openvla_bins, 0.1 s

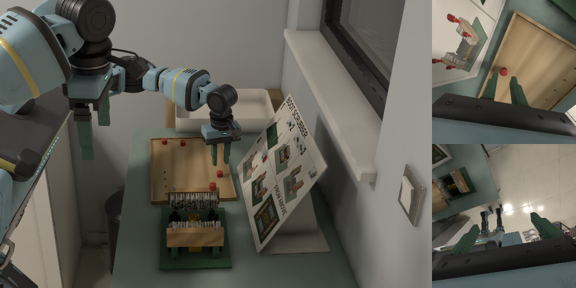R -204 -15 960, -3 87 49, -4 49 -87, 110. L 13 50 1727, -2 87 49, -95 14 -29, 27. Base. Camera 960, 3 -87 -49

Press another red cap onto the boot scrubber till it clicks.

128 128 128 128 128 128 255 128 136 133 128 128 128 62 128 128 128
